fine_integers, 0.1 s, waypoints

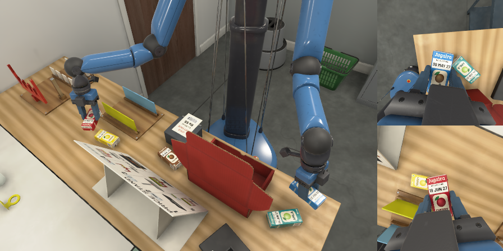R 452 -586 122, 21 2 -98, 14 -99 1, 48. L 602 283 100, 13 16 -98, 78 -62 0, 48. Base. Camera 1066 53 905, -62 -21 -76, -25 97 -7
45164,-58613,12203,-31099,-2125,-3305,4800,60196,28259,10044,-27335,-13241,-2884,4803,0,0,0

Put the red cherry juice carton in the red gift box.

45994,-55828,13245,-31119,-1629,-3446,4593,60187,26872,10732,-27988,-12027,-2967,4606,61,18,6
